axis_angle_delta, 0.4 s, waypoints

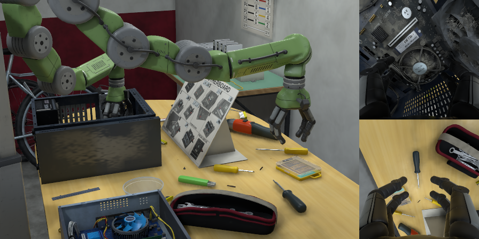R 647 -367 213, 0 0 -100, -93 38 0, 48, tips 19 -32 146, 18 32 147, -18 32 147, -18 -32 147. L 472 370 80, 0 0 -100, 85 53 0, 104, tips 18 61 147, 18 -59 147, -18 -64 147, -18 59 147. Base. Camera -385 -1315 759, 53 78 -34, 82 -57 -2

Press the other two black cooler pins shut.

right position: 0.0 0.0 0.0; gripper: 4.8; thumb: 0.0 0.0 0.1; index: 0.0 0.0 0.0; middle: 0.0 0.0 -0.1; ring: 0.0 0.0 -0.1
left position: -0.5 -0.4 2.2; rotation: 0.02 -0.01 1.00 13.8; gripper: 10.4; thumb: 0.0 0.0 0.0; index: 0.0 -0.1 -0.1; middle: 0.0 0.4 0.0; ring: 0.0 0.0 0.0
base: 0.0 0.0 0.0
